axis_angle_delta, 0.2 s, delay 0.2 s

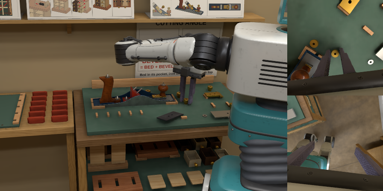R 269 -200 302, 0 0 -100, 0 -100 0, 128. L 386 323 38, 0 0 -100, -31 -95 0, 28. Base. Camera -977 162 682, 88 23 -42, 27 -96 4

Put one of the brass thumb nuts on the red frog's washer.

left position: 0.0 0.0 0.5; gripper: 0.0
base: 0.0 0.0 0.0
